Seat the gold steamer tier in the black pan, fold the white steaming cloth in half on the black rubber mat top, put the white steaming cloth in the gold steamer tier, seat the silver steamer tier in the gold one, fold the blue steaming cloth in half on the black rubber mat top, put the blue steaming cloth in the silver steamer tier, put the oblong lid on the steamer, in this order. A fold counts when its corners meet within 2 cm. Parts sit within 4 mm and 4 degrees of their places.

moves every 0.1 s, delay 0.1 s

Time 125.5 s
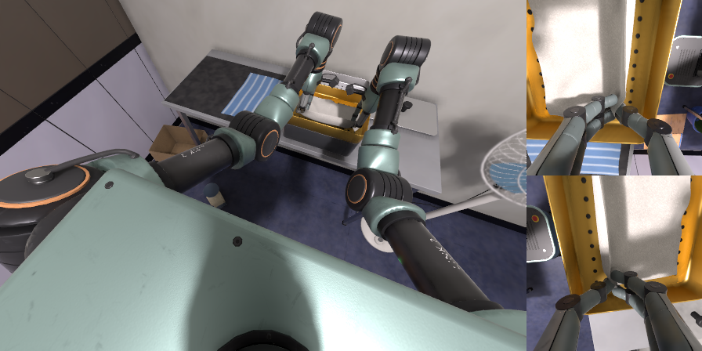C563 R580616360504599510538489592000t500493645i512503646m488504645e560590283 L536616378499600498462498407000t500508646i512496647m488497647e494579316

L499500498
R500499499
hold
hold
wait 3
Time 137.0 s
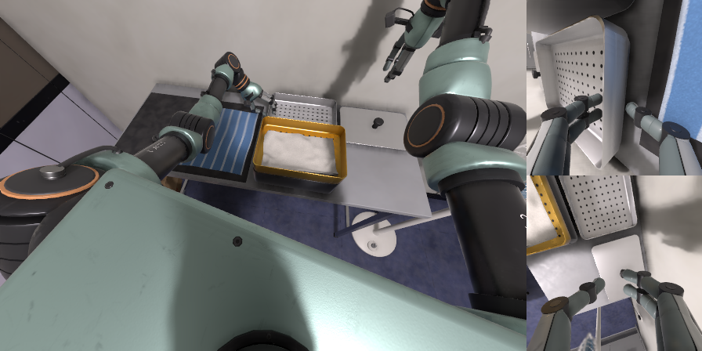C563 R591578374506599513537486592024t500479645i512520646m488520647e572551294 L505639399564576489425565513032t500525646i512476647m488476646e453590327

hold
Lt500495500i500505500m500505500
hold
Lt500495500i500505500
Lt500495500i500505500m500505500
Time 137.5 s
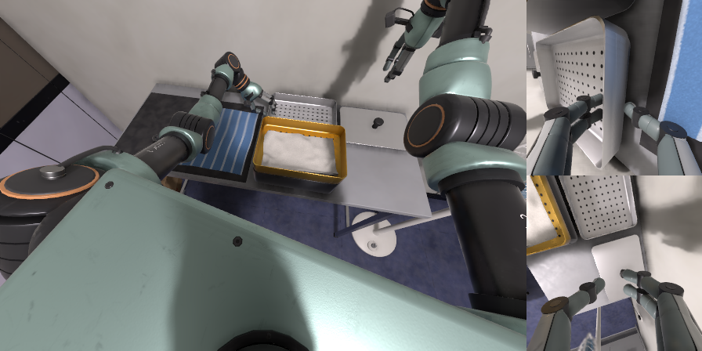C563 R591578374506599513537486592024t500479645i512520646m488520647e572551294 L505639399564576489425565513023t500520646i512480647m488481646e453590326

Lt500495500i500505500m500505500
Lt500495500i500505500m500505500
Lt500495500i500505500m500505500
Lt500499500i500505500m500505500
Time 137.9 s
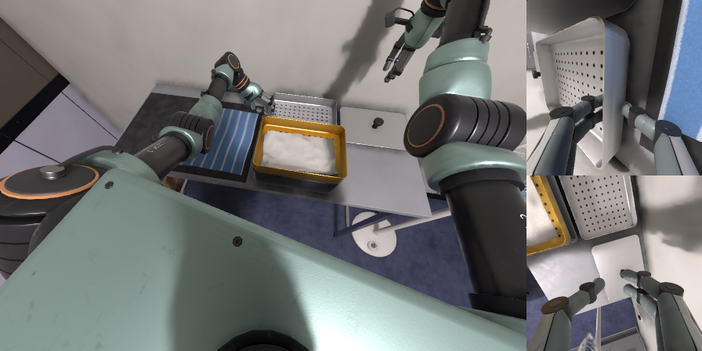C563 R591578374506599513537486592024t500479645i512520646m488520647e572551294 L505639399564576489425565513013t500516646i512486647m488486647e453590326

Li500505500m500505500
Lt500501500i500505500m500505500
Li500505500m500505500
Li500505500m500505500
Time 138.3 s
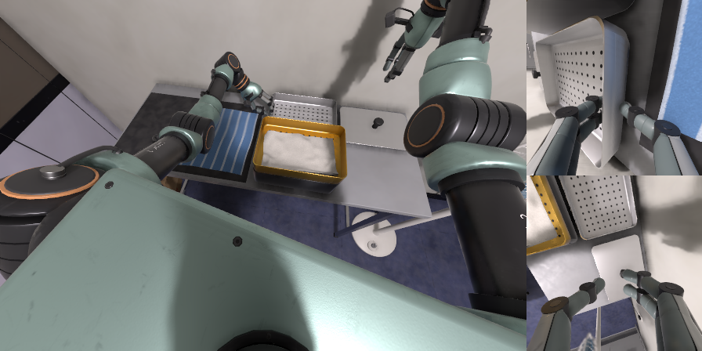C563 R591578374506599513537486592024t500479645i512520646m488520647e572551294 L505639399564576489425565513007t500516646i512492647m488492647e453590326

Lt500498499i500501499m500501499
Lt500488495i500507496m500507496
Lt500478489i500514492m500514492
Lt500473485i500520489m500520489
Lt500476487
Lt500479488i500520489m500520489
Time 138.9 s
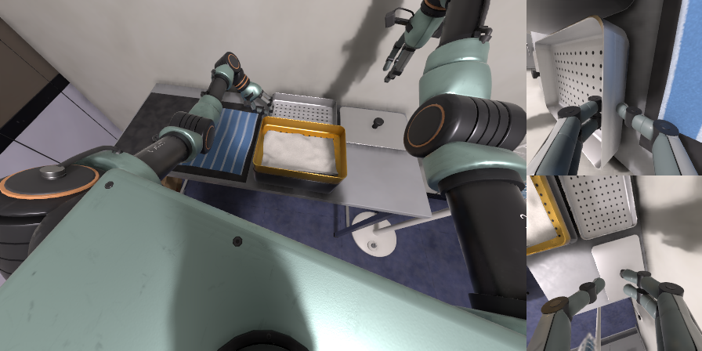C563 R591578374506599513537486592024t500479645i512520646m488520647e572551294 L505639399564576489425565513000t500510643i512493646m488493646e453590326

L500496498t500479489
L500493498i500521489
L500485498
L500474498
